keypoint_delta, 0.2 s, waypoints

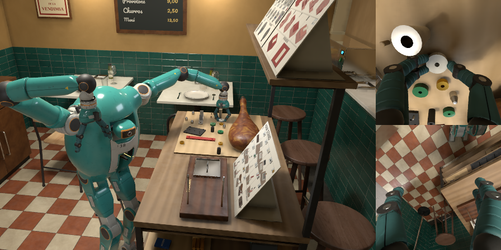R -365 573 1069, 0 100 0, 57 0 82, 126, tips 0 -75 146, 12 74 147, -12 74 147. L 247 859 1942, 1 100 0, 93 -1 -37, 31, tips 0 24 145, 12 -24 146, -12 -24 146. Base. Camera 1767, 1 42 91, 100 -1 0

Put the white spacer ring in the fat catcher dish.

R500500499501500502501499502 L499477493487500506514500496t500492498i500505499m500506499 B500501500
